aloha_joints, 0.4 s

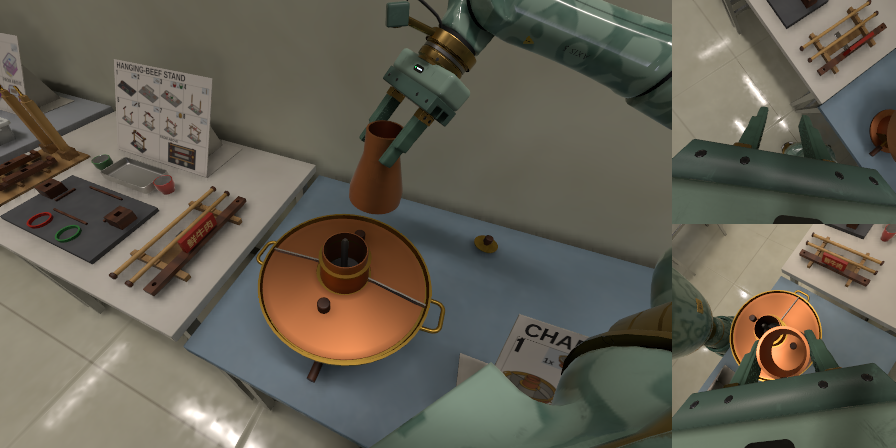R joints 106 73 -82 109 152 -94 -18, 436 -267 398, 7 59 -80, 99 -12 0, 56. L joints 55 78 -36 130 106 -100 67, 447 337 323, 46 -9 -88, -18 -98 0, 44. Torso joints 330. Base. Head -28 47. Camera 140 -38 625, 60 -32 -73, -47 -88 0
[0.965, 1.354, -0.622, 2.262, 1.843, -1.738, 1.176, 0.40, 1.847, 1.281, -1.435, 1.899, 2.656, -1.640, -0.311, 0.51, 0.330, 0.000, 0.000, 0.000, -0.489, 0.820]

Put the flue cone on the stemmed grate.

[0.959, 1.352, -0.625, 2.262, 1.835, -1.733, 1.175, 0.40, 1.840, 1.302, -1.447, 2.139, 2.561, -1.396, -0.247, 0.42, 0.332, 0.000, 0.000, 0.000, -0.488, 0.819]
